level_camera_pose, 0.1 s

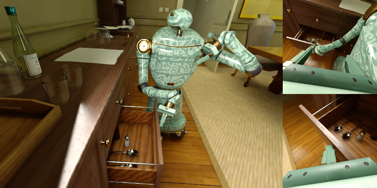R 153 623 710, -38 67 -64, -86 1 52, 0. L 346 247 900, -77 64 -2, -2 1 100, 110. Camera 833, 2 49 87, 100 -4 0
R538656427462567436414501552000 L587562475423564498498501600110

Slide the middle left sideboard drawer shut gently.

R530655428452563438421500561000 L586562475423564498498501600110
